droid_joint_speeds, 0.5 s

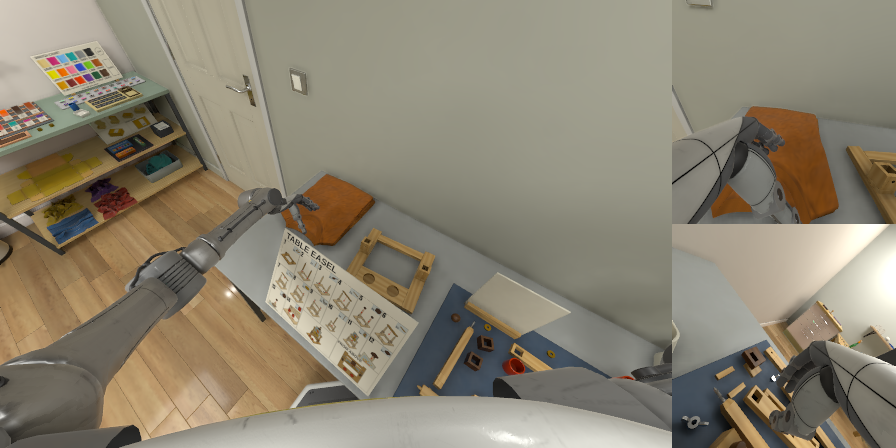R joints -11 99 -75 89 -48 52 -20, 29 -592 130, 1 18 -98, -89 46 8, 34, tips 15 26 134, 24 76 136, 6 76 135, -11 77 131. L joints 44 17 -42 56 74 -42 11, 727 24 113, -25 -56 -79, -94 34 6, 104, tips 9 10 133, 25 -112 135, 7 -113 135, -11 -113 131. Torso joints 884. Base. Camera 129 -11 826, 62 -6 -78, -11 -99 0

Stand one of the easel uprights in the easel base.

[0.01, -0.25, -0.03, -0.30, 0.08, -0.13, 0.35, 0.67, 0.000, 0.000, 0.000, 0.000, 0.000, 0.000, 0.000, 0.000, 0.000, 0.000, 0.000, 0.000, 0.00, 0.00, 0.00, 0.00, 0.00, 0.00, -0.01, 0.00, 0.000, 0.000, 0.000, 0.000, 0.000, 0.000, 0.000, 0.000, 0.000, 0.000, 0.000, 0.000, 0.000, 0.000, 0.000, 0.000]
